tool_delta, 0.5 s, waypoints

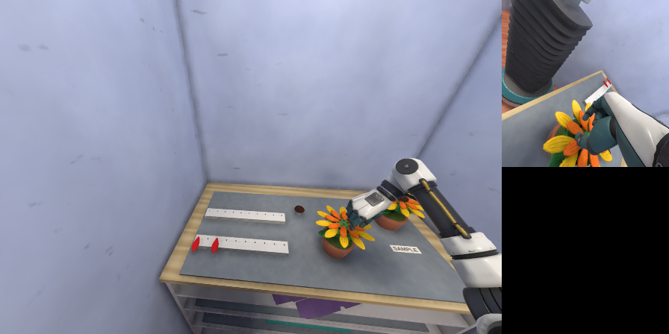R 365 476 380, -3 99 10, -96 0 -29, 14, tips 15 26 124, 15 67 125, 6 43 72, -10 41 65, -22 40 59. Base. Head -10 31. Camera 678, 0 53 85, 100 0 0

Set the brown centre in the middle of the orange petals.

R491500497501500506525t500483500i500517500m500500502r500499500l501500501 B500501500 E504500
